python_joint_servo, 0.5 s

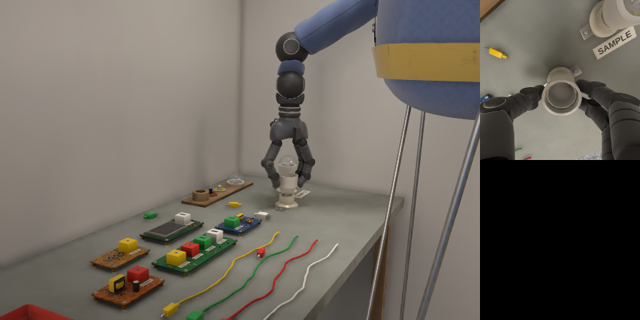R joints -43 89 10 102 -57 -8 -125, 444 -738 79, 0 0 -100, -71 -70 0, 45, tips 0 -34 176, 15 34 178, -15 34 178. Torso joints 901. Base. Camera 137 569 408, 32 -93 -20, -94 -33 2
arm.servo_j([-0.755, 1.547, 0.167, 1.787, -0.997, -0.145, -2.188])
arm.gripper.move(0.045)
arm.move_thumb(0.000, -0.034, 0.176)
arm.move_index(0.015, 0.034, 0.178)
arm.move_middle(-0.015, 0.034, 0.178)
torso.move(0.901)
base.move(0.000, 0.000, 0.000)

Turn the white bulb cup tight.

arm.servo_j([-0.713, 1.536, 0.133, 1.783, -1.002, -0.149, -1.258])
arm.gripper.move(0.030)
arm.move_thumb(0.000, -0.021, 0.173)
arm.move_index(0.015, 0.023, 0.176)
arm.move_middle(-0.015, 0.023, 0.176)
